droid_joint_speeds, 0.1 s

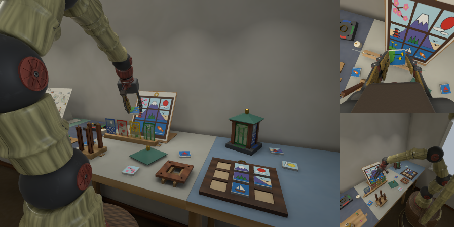R joints -11 -18 45 88 0 35 -1, 621 120 1013, 49 10 -86, 21 -98 1, 51. Torso joints 65. Base. Camera -220 -323 1210, 93 27 -24, 27 -96 -2

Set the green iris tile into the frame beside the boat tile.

[0.35, -0.47, 0.15, 0.50, 0.00, -0.46, -0.93, 0.68, 0.000, 0.000, 0.000, 0.00]
